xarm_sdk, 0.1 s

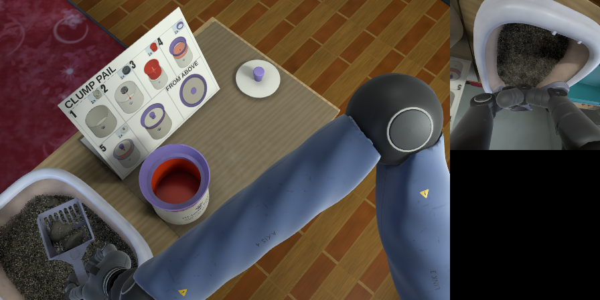R 738 115 222, 56 26 -79, -39 92 3, 0, tips 0 -3 165, 15 -24 121, -15 32 178. Base. Camera 444 -28 1173, 30 -26 -92, -65 -76 0
arm.set_servo_cartesian([737.6, 115.4, 222.1, 178.0, 38.1, -158.2])
arm.set_gripper_position(0)
arm.move_thumb(0.0, -3.3, 165.2)
arm.move_index(15.2, -24.1, 121.0)
arm.move_middle(-15.2, 31.7, 178.2)
base.move(0.0, 0.0, 0.0)

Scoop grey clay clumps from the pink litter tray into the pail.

arm.set_servo_cartesian([712.7, 86.7, 235.0, 177.9, 38.0, -167.8])
arm.move_thumb(0.0, 2.8, 162.0)
arm.move_index(15.2, -23.8, 121.4)
arm.move_middle(-15.2, 14.2, 172.9)
base.move(0.0, -0.1, 0.0)
